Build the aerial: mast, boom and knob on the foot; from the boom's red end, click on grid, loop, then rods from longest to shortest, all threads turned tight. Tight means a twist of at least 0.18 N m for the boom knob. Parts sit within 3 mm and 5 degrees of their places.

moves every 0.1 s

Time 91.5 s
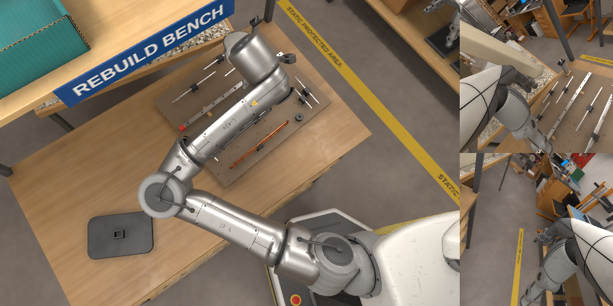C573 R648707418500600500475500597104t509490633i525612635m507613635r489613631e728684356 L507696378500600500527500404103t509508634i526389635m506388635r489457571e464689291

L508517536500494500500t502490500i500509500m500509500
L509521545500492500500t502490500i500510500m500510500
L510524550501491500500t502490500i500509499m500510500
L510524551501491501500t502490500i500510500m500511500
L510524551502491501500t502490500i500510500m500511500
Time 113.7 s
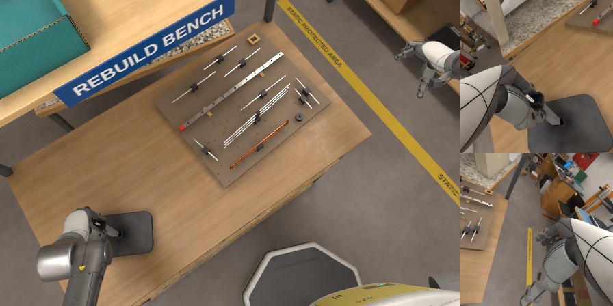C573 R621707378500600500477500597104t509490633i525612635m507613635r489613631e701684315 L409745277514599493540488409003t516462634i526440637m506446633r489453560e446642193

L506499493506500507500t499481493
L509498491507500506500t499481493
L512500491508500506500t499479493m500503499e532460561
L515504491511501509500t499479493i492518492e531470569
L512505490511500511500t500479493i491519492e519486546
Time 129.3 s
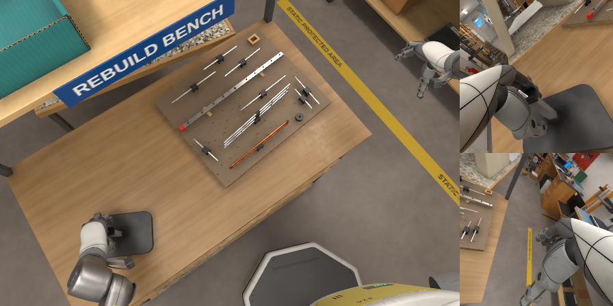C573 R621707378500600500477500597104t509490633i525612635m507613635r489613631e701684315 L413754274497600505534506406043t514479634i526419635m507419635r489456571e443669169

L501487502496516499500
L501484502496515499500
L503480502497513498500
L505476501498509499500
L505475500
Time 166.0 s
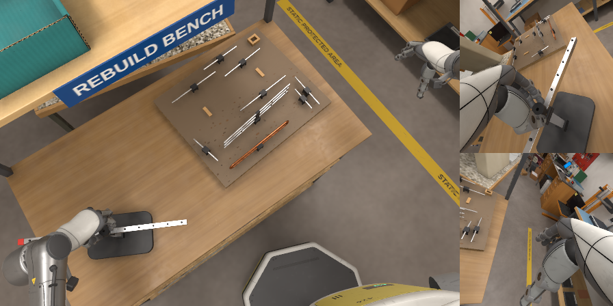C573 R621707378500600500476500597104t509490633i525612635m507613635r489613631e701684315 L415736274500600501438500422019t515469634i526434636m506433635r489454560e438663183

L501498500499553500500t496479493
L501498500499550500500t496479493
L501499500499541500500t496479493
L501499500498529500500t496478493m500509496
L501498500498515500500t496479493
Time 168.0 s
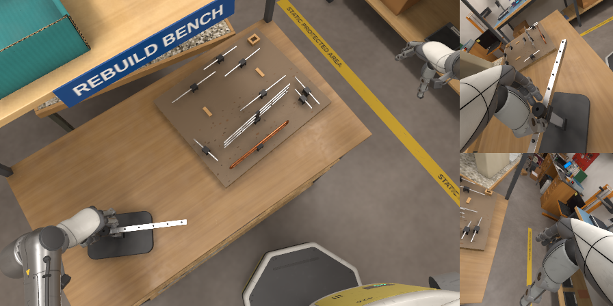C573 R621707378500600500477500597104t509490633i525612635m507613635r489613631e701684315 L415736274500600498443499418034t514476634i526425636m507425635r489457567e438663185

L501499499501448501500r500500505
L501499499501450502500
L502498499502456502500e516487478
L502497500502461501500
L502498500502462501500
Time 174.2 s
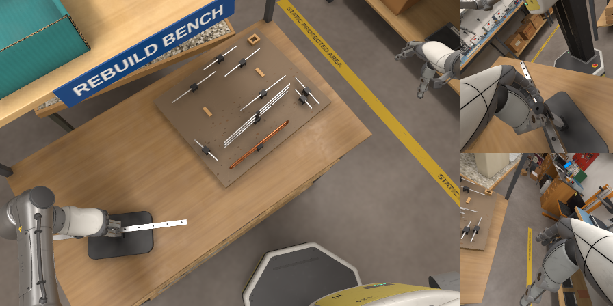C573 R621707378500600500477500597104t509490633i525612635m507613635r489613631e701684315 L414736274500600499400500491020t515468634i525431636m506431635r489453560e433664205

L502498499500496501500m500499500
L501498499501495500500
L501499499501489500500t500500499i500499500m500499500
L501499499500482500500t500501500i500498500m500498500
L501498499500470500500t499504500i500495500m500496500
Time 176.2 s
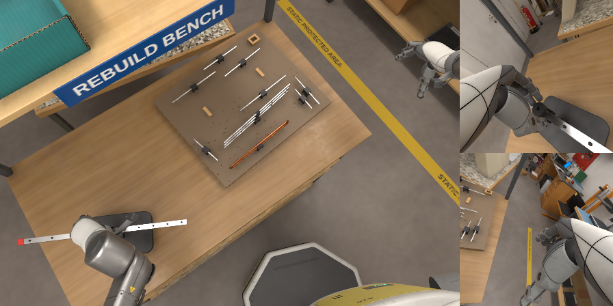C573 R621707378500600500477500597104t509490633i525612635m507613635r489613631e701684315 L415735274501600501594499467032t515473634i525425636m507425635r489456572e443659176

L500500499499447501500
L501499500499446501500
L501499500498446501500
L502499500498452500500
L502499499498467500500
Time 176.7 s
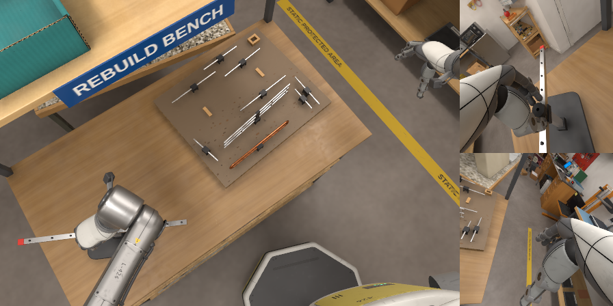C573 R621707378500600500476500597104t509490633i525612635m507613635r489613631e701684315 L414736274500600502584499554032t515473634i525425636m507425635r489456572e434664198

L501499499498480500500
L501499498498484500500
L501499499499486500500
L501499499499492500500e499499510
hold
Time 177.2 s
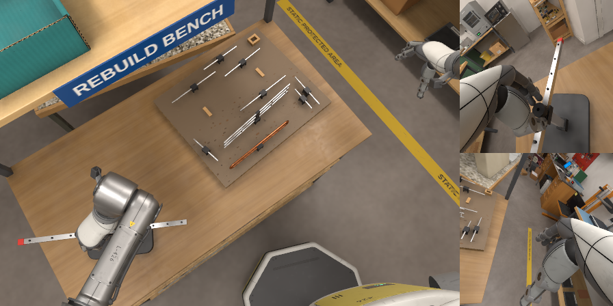C573 R621707378500600500477500597104t509490633i525612635m507613635r489613631e701684315 L414736274500600500570501571032t515473634i525425636m507425635r489456572e432666205

L501498499
L501499499500500500500
Lt500498500i500504500m500503500
Lt501496500i500506500m500505500
Lt501496500i500506500m500505500
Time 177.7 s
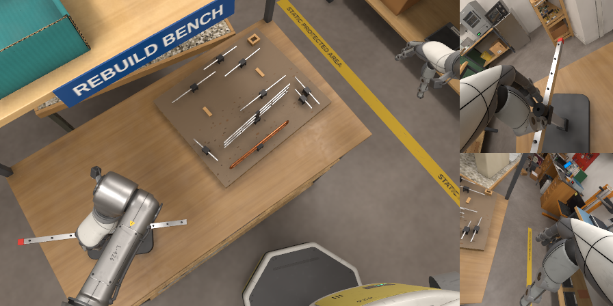C573 R621707378500600500477500597104t509490633i525612635m507613635r489613631e701684315 L415736274500600500570501571026t515471634i525430636m507429635r489456572e432665206

Lt501496500i500505499m500505500
Lt500497499i500502499m500501499
Lt501490497i499505498m500503498r500500497
Lt501483495i499508497m500506497
Lt501481494i499509497m500507497r500500497
L500498499500504500500t501481495i499510498m499507498r500500497
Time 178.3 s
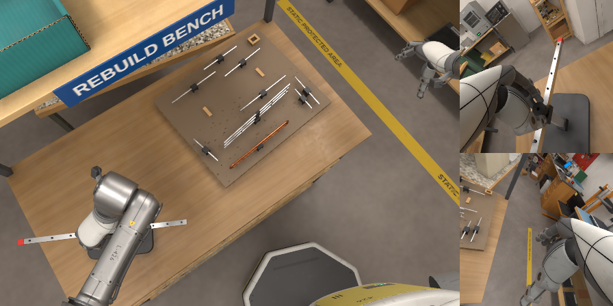C573 R621707378500600500477500597104t509490633i525612635m507613635r489613631e701684315 L415736274500600500570501571020t515469633i526432635m507432634r489456569e432665206

L500498499500517500500t501482495r500500497
L500498499500531500500t501482495r500500497
L500499498501543500500t501482495i498509497r500499497
L500499498501550500500t501481495r500499497
L500499498500553500500t501481495r500499497
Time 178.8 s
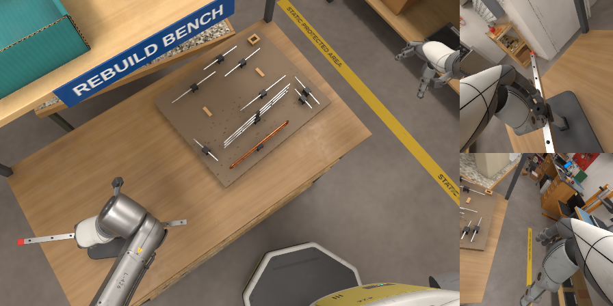C573 R621707378500600500476500597104t509490633i525612635m507613635r489613631e701684315 L414736274500600499598500521020t515469634i525432635m506433634r489455564e435663192

L500499499500554500500t501481495r500499497e519490453
L500499499501554499500t501481495i499510497
L501499498501553499500t501482494r500499498
L501499498501554499500t501482494r500499499e518493469
L500499498502552499500t501482494
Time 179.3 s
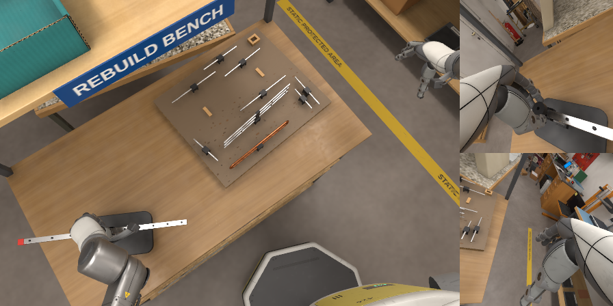C573 R621707378500600500477500597104t509490633i525612635m507613635r489613631e701684315 L415736274500600498573499432019t516468634i526432636m506433635r489454560e445658172

L500499499502545499500t500483494
L500499498501539499500t500483495
L500499498500537500500t500483495i498511496
L500499499501537500500t500484495
L500499499500538499500t500484495i498512496
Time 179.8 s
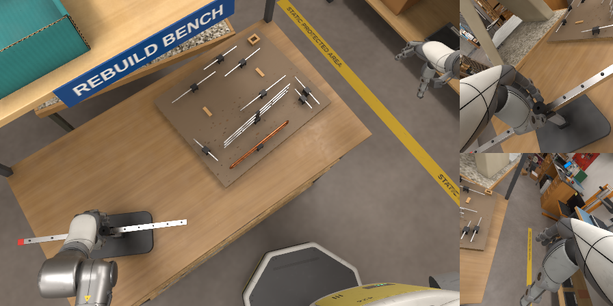C573 R621707378500600500477500597104t509490633i525612635m507613635r489613631e701684315 L414736274499600499515499401019t516468634i526431636m506433635r489454560e446657171

L501499499499543499500t500484495
L501499499499549499500t500484495
L501498499500553498500t500484495m501507497
L501498499499554498500t499484495
L501498499499554499500t499484495
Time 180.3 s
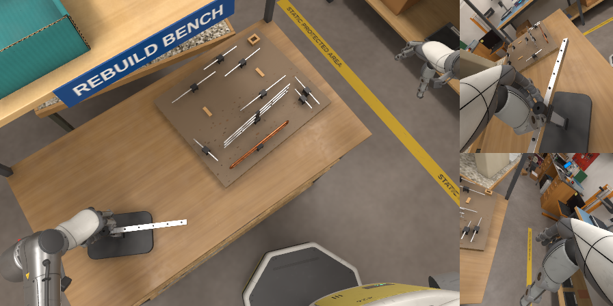C573 R621707378500600500477500597104t509490633i525612635m507613635r489613631e701684315 L414736274499600501430500429019t516468633i526431635m507432635r489454560e437663186

L502498498499552500500t499484495
L502498498499545499500t499484495
L501498498498534499500t499484495
L501498498498520500500t499484495
Lt499484495
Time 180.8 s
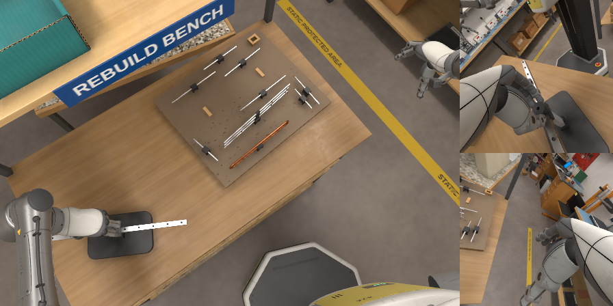C573 R621707378500600500477500597104t509490633i525612635m507613635r489613631e701684315 L414736274500600500400500491020t516468634i526432635m507432635r489454560e433665204

Lt499483495
Lt499483495i498511497
Lt499483495
Lt499487496i499509497m500506497
Lt500495499i500503499m500502499
L501498498500497500500t500501500i500499500m500499500
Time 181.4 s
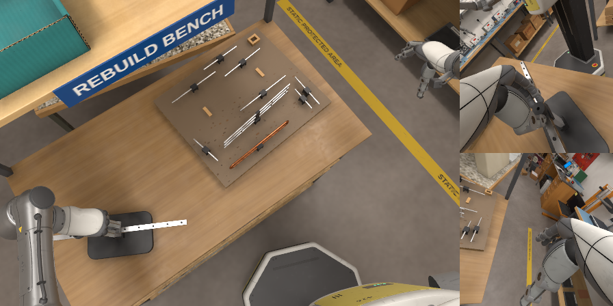C573 R621707378500600500477500597104t509490633i525612635m507613635r489613631e701684315 L414736274500600500400500492020t515469634i526432635m507432634r489454560e433665205

L501498498500495500500
L501498498500492501500i500499500m500499500
L501499498500486501500t500501500i500499500
L501499499500478500500t500502500i500497500m500498500
L501499499500465500500t500503500m500497500
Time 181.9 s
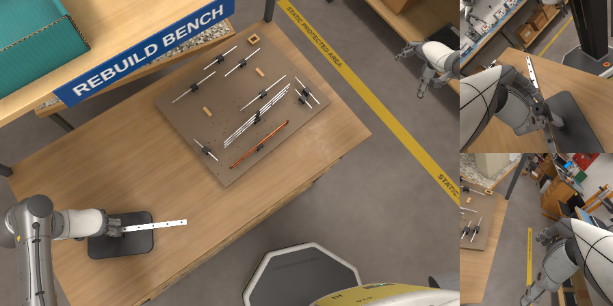C573 R621707378500600500476500597104t509490633i525612635m507613635r489613631e701684315 L414736274500600499404499473025t515470634i526429636m507429635r489454560e433664200

L501499499501453500500t500502500
L501498498501447500500i500498500m500498500r500501501
L501497499501446500500e517496453
L501498499501447501500r500501504
L501499500502449501500r500501504
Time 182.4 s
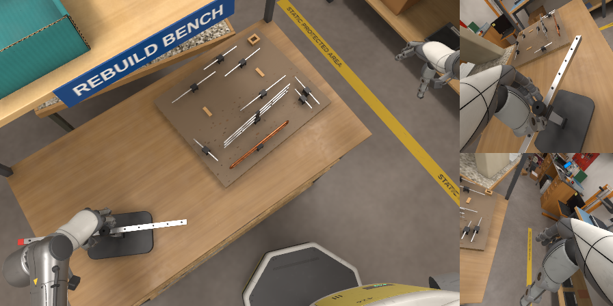C573 R621707378500600500477500597104t509490633i525612635m507613635r489613631e701684315 L414736273500600497460497408030t515472634i526426636m507426635r489455562e441662179

L502498500502453501500r500501505
L502497500503459501500r500501504
L503497500503463501500e512485491
L503498501502464501500t500501500r500501502
L503499501502464500500r500500501e502499497
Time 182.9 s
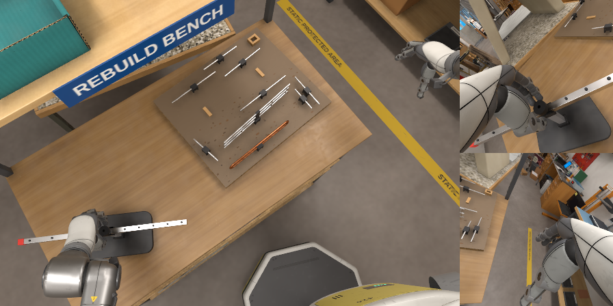C573 R621707378500600500477500597104t509490633i525612635m507613635r489613631e701684315 L414736273500600498532498405030t515473634i526426636m507426635r489456568e448654171

L503499501502462500500r500500502
L502498500502455501500m500499500r500500502
L502498500501449501500r500500502
L502498501501447501500r500500502
L502499501501446501500
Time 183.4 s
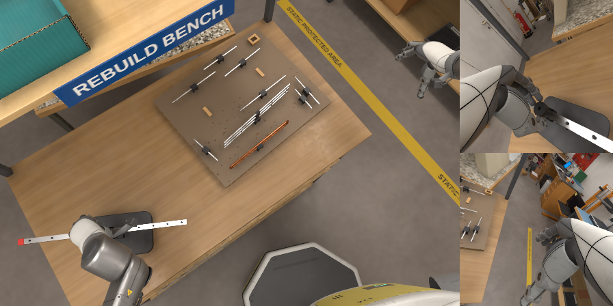C573 R621707378500600500477500597104t509490633i525612635m507613635r489613631e701684315 L414735273500600500591499459031t515473634i526426636m507425635r489456570e443657177

L501499501500446501500
L502499500499446500500
L502500500499446500500
L502500500499452500500
L502499500498468500500
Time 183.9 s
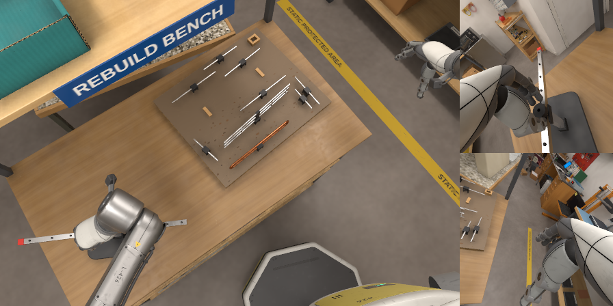C573 R621707378500600500477500597104t509490633i525612635m507613635r489613631e701684315 L414735274500600501587500550032t515473634i526426636m507425635r489456571e433665199

L502499499498481500500
L502499499499484500500e497501517
L501500499500486500500
L501499500500492500500
hold
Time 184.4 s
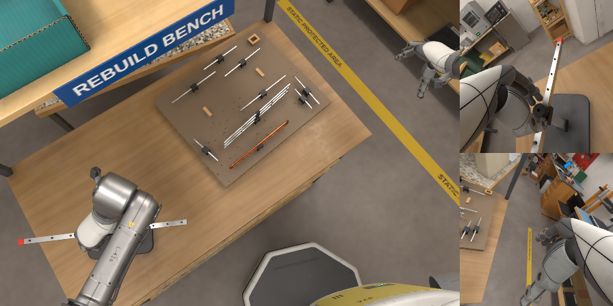C573 R621707378500600500477500597104t509490633i525612635m507613635r489613631e701684315 L414736274500600500570500571032t515473634i526426636m507425635r489456571e432666205

hold
hold
Lt500498501i500504500m500502501
Lt501496501i500506500m500504501
Li500506500m500505500
Lt501494500i500504500m500506500
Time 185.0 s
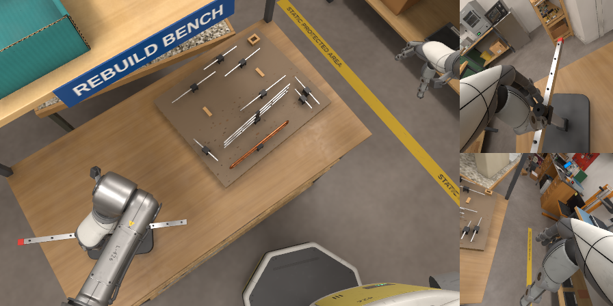C573 R621707378500600500477500597104t509490633i525612635m507613635r489613631e701684315 L414736274500600500570500571025t515471635i526431636m507429636r489456571e432666206

Lt500495499i499502499m500502499
Lt501488497i499504498m500504498r500500498
Lt502482494i498508497m500506496r500500497
Lt502480493i499509497m499507497r500500497
L500499498500505500500t502480493i499510497m499508497r500500497
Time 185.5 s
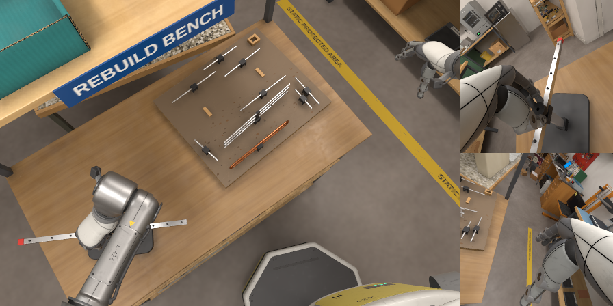C573 R621707378500600500477500597104t509490633i525612635m507613635r489613631e701684315 L415736274500600500570500571020t515468634i525432635m507432634r489456569e432666206

L500499498500519500500t501480494r500500497
L500498498500533500500t501480494m500507498r500500497
L500498498500544500500t501480494r500499497
L500499498501551500500t501480494r500499497
L500499498501553500500t501480494r500499497
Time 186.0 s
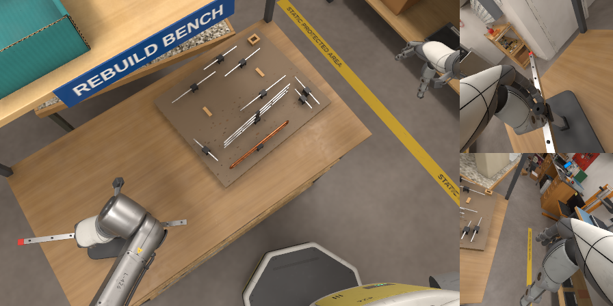C573 R621707378500600500476500597104t509490633i525612635m507613635r489613631e701684315 L414736274500600499598500519019t515469634i526433635m506433634r489455564e436662192

L500498498501554500500t501480494r500499497e520489453
L500499498501554500500t501480494
L500499498501554499500t501480494r500499498
L500499498501554499500t501480494r500499499
L500499498501551499500t501481494i498510497
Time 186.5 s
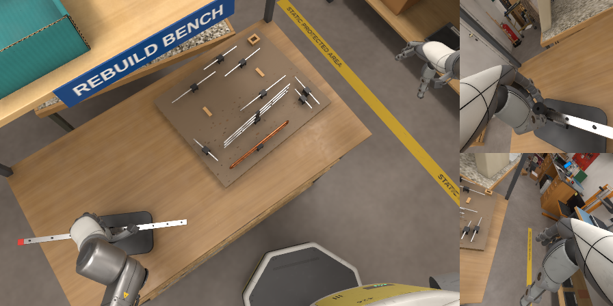C573 R621707378500600500477500597104t509490633i525612635m507613635r489613631e701684315 L415736274500600498572498430019t516468634i526433635m506433635r489454560e445657173

L500499498502545500500t501481494m500507497
L499498498502539500500t501481494
L499498498501536500500t500481494
L499499498500535500500t500481494
L500499498500536499500t500482495
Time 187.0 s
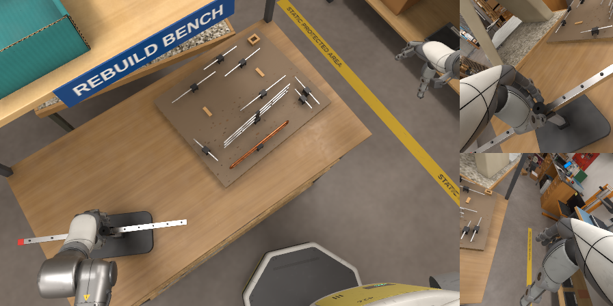C573 R622707378500600500477500597104t509490633i525612635m507613635r489613631e701684315 L414736274499600499509499400019t516467634i526432635m507432635r489453560e446656172

L500499498499543499500t500482495i498511497
L500499499499550499500t500482495
L500499499500553499500t500483494i498512496m500509496
L501498499500554499500t500483494
L501498499499554499500t500483495
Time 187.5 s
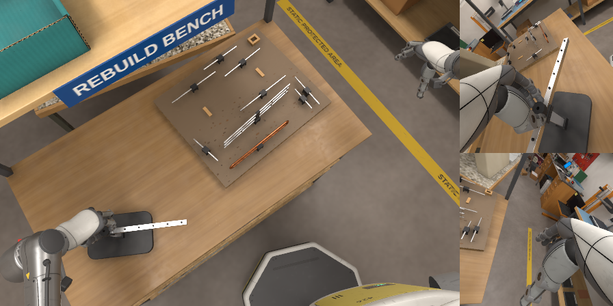C573 R621707378500600500476500597104t509490633i525612635m507613635r489613631e701684315 L414736274499600500430500428019t516467634i526432635m507432635r489453560e437662186

L501498499499553499500t500483495
L501498498499545500500t500482495
L500498498499535500500t500482494m499508497
L500498498499520500500t500482494
L501498498499508500500t500482494
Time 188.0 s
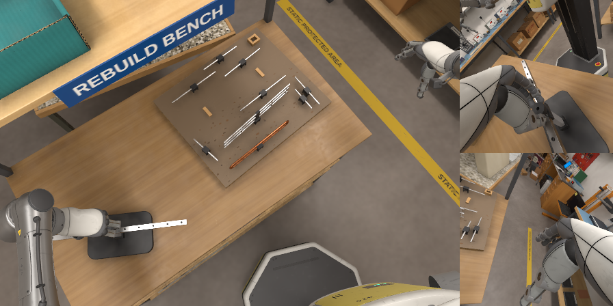C573 R621707378500600500477500597104t509490633i525612635m507613635r489613631e701684315 L414736274500600501400500490019t516467634i526432635m506432634r489453560e433665204

L501498498t500482494
Lt500482494
Lt499485496i498509498m500507498
L501498498499498500500t500494499i499503499m500503499
L501498498500497500500t500501500i500500499m500499500
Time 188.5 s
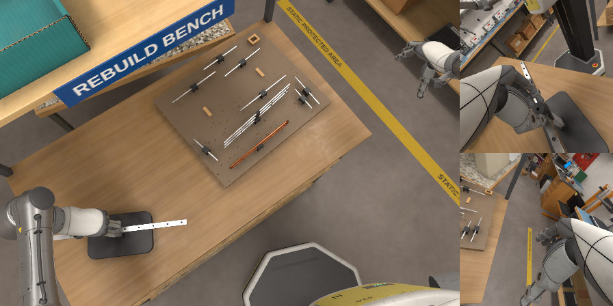C573 R621707378500600500477500597104t509490633i525612635m507613635r489613631e701684315 L414736274500600499400500491020t515469634i526432635m506432635r489453560e432665205

L500499498500495501500i500499500
L500499498500493501500m500499500
L501498499500487500500t500501500i500499500m500499500
L501499499500479500500t500503500i500498500m500498500
L501499499500465500500t499505499i500496499m500496499
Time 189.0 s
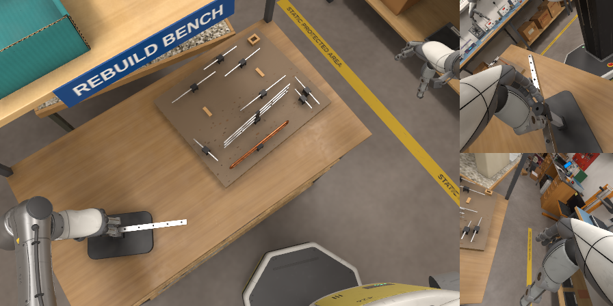C573 R621707378500600500476500597104t509490633i525612635m507613635r489613631e701684315 L414736274500600499405499467026t515471634i526429635m506428635r489453560e433664200

L501499499501453500500t500503500i500496500
L501498499501447501500i500498500
L501498498501446501500i500499500r500502505e517495453
L501498499502447501500m501500501
L501498500502448501500r500501506
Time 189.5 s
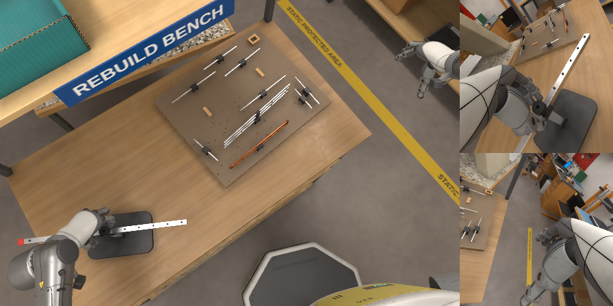C573 R621707378500600500477500597104t509490633i525612635m507613635r489613631e701684315 L414736273500600498469498405031t515473634i526426635m507425635r489455565e441661179

L501498499502454501500r500501506
L502498500502460501500
L503498500502463501500i499500501
L503498500502465501500e509487497
L503498500502465501500r500500501
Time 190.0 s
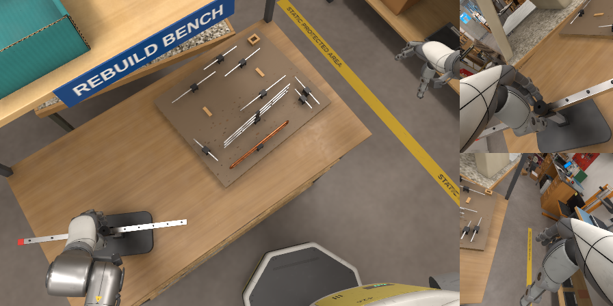C573 R621707378500600500477500597104t509490633i525612635m507613635r489613631e701684315 L414736273500600498538498407031t515473634i525425636m507426635r489456570e448652172

L503499500502462501500e497506499
L502499500502455501500
L501498501502449501500r500500501
L501499501501447501500
L501499501500446501500
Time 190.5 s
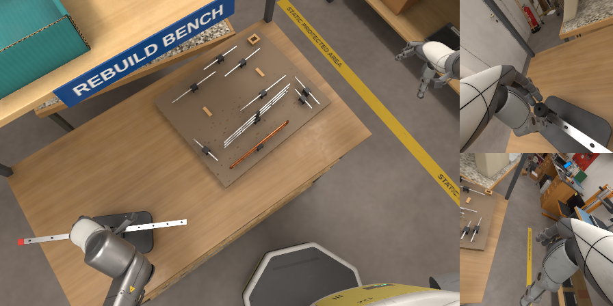C573 R621707378500600500477500597104t509490633i525612635m507613635r489613631e701684315 L414736274500600500595500468031t515473634i525426636m507426635r489456571e443656177

L501500500499446500500
L502500499499446500500
L502499499499446500500
L502499500498452501500
L502499500498468500500
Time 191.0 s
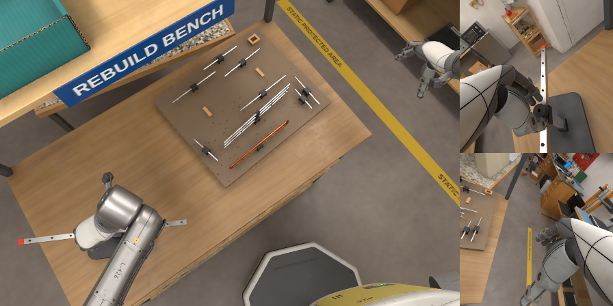C573 R621707378500600500477500597104t509490633i525612635m507613635r489613631e701684315 L414736274499600501584500555032t515474634i525426636m507426635r489456571e433665199

L502500500499481500500
L502499499499485500500
L502500499499486500500
L501500499
hold
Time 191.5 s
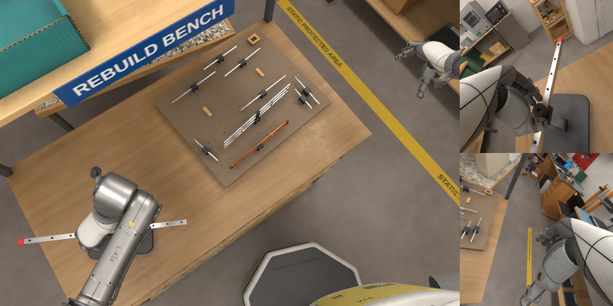C573 R621707378500600500477500597104t509490633i525612635m507613635r489613631e701684315 L414736274499600500570501571031t515473634i525426636m507426635r489456571e432667205

L501499499
hold
Lt501497500i500504499m500502500
Lt501495500i500507499m500505500
Lt501495500i500506500
Lt500501500i500504500m500505500
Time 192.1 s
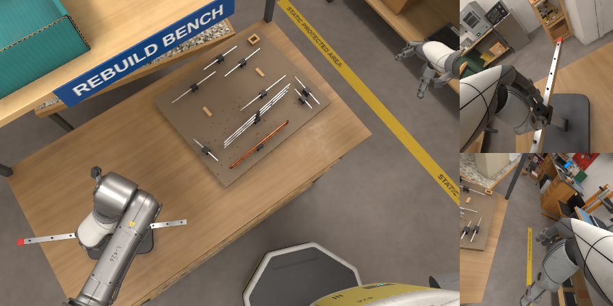C573 R621707378500600500477500597104t509490633i525612635m507613635r489613631e701684315 L414736274499600500570501571024t515471635i525431636m507430635r489456571e432667205

Lt500496499i500499500m500501500
Lt501488497i499503498m500503498r500500498
Lt502481495i499506498m499506497r500500497
Lt502479494i499508498m499507497r500500497
L500499499500505500500t502480494i499509498r500500497
L500499498500518500500t502480494r500500497
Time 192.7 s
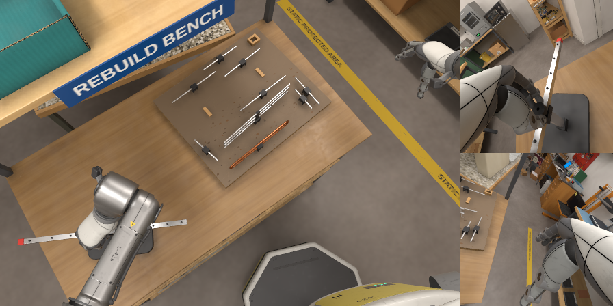C573 R621707378500600500477500597104t509490633i525612635m507613635r489613631e701684315 L415736274500600500572501569020t515468634i525432635m506432634r489456568e432667205

L499499498500533500500t501481494r500500497
L499499498500544500500t501481494i499509497m500507498r500499497
L500499498500551500500t501481494r500499497e514485457
L500499498501554500500t501480494m500506498r500499497
L500499498501554499500t501480494r500499497
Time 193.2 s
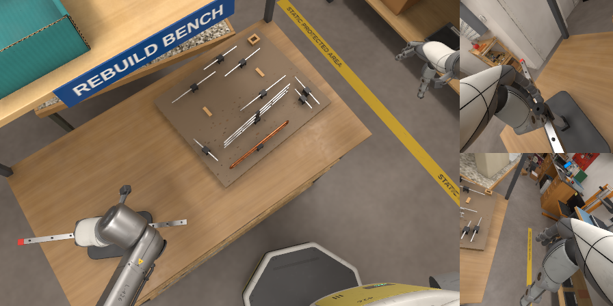C573 R622707378500600500477500597104t509490633i525612635m507613635r489613631e701684315 L415736274500600499600500509019t515468634i526432635m506433634r489455563e438661187

L500499498501555499500t501481494
L500499498501554500500t501481494r500499498e521488464
L500499498501554500500t501481494r500499499
L500499498501551499500t501482494
L500498498501544499500t500482494
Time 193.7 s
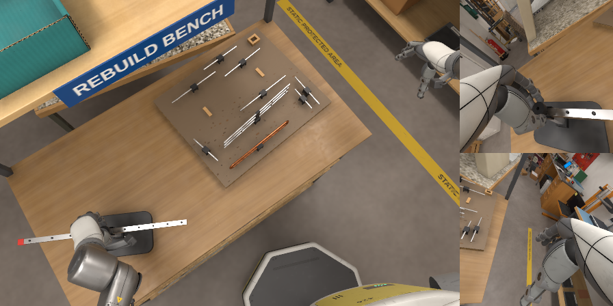C573 R621707378500600500477500597104t509490633i525612635m507613635r489613631e701684315 L415736274500600498557498418019t516467634i526432635m506432635r489454560e447654172

L499499498501537499500t500482495i498510497
L499499498501535500500t500483495m500508497
L499499498501535500500t500483495
L499499498500536499500t500483495
L500499498499541499500t500483495
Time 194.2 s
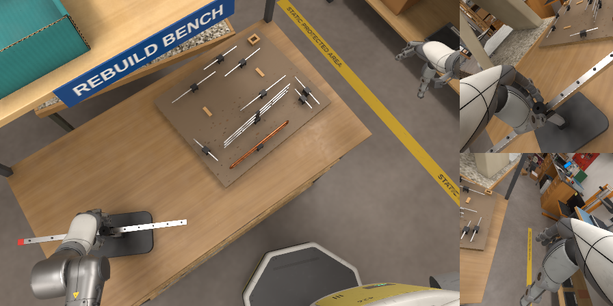C573 R622707378500600500477500597104t509490633i525612635m507613635r489613631e701684315 L414736274499600499496499400019t516467634i526431635m506432635r489454560e445656173

L500499499500548499500t500484495
L500498499500552499500t499484495
L501498499499554499500t499484495i498512497
L501499499499554499500t499484495
L501498499499554499500t499484495
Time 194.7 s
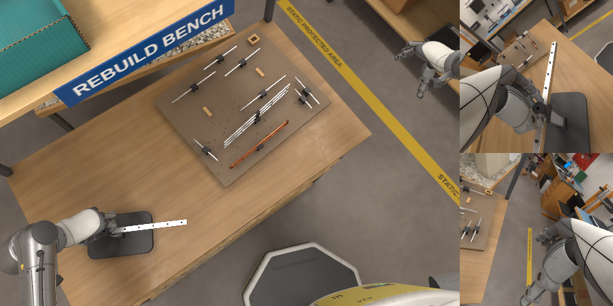C573 R621707378500600500477500597104t509490633i525612635m507613635r489613631e701684315 L414736274499600500419500441019t516467634i526431636m506432635r489454560e436663191

L501498499499547500500t499483495i498511496
L501499499499536500500t499483495
L501498498499521500500t499483495
Lt499483495
L500498498499502500500t499482494
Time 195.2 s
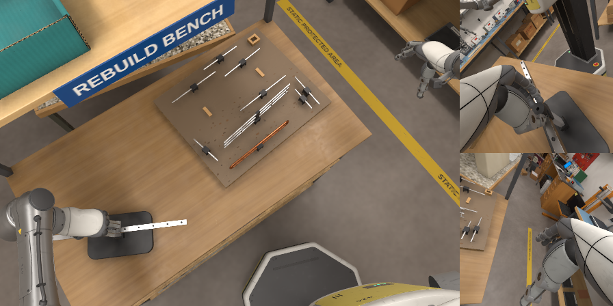C573 R621707378500600500476500597104t509490633i525612635m507613635r489613631e701684315 L414736274500600501400500492019t516468634i525432635m506432635r489454560e432665204

Lt499482494i499510497
Lt499482494
Lt499485495i499509497m500507497
L501498498500499501500t499494498i499504499m500503499
L501498498500498501500t500501500i499500500m500499500
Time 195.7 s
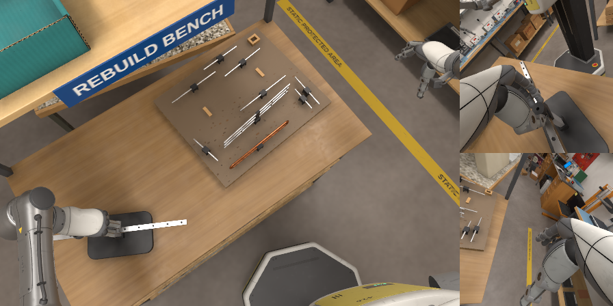C573 R621707378500600500477500597104t509490633i525612635m507613635r489613631e701684315 L414736274500600500400500492020t515468634i525431635m506432635r489454560e432665205

L501498498500495500500i500499500
L500499499500493500500i500499500m500499500
L500499499500487500500t500501500i500499500m500499500
L501499499500480500500t500502500i500498500m500498500
L501499499500467501500t499504500i500496500m500497500
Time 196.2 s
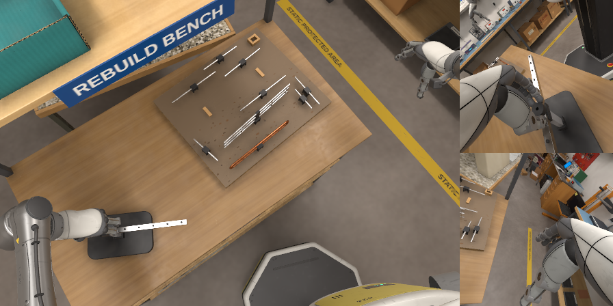C573 R621707378500600500476500597104t509490633i525612635m507613635r489613631e701684315 L414736274500600499404500473025t515470634i525429635m506428635r489454560e433664200

L501499499500455501500t500503500
L501498498501447501500i500498500r500501502
L501498498502445500500r500502505
L501498499502447501500r500503507e519491459
L501498500501449501500m501499500r500502507
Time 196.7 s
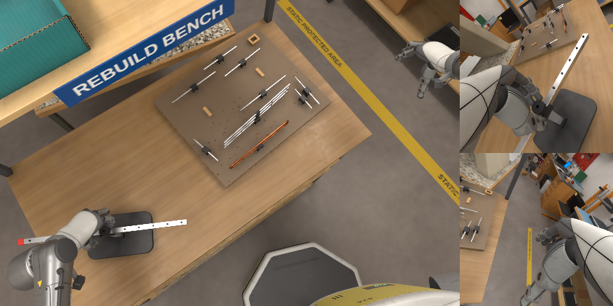C573 R621707378500600500477500597104t509490633i525612635m507613635r489613631e701684315 L414736273500600498468498405031t515473634i525425635m506426635r489456566e441660180

L502498500502454501500r500501505
L502497500502461501500
L502497500502465501500
L503498500502466501500e510483498
L504499500502467501500r500500501e504495497
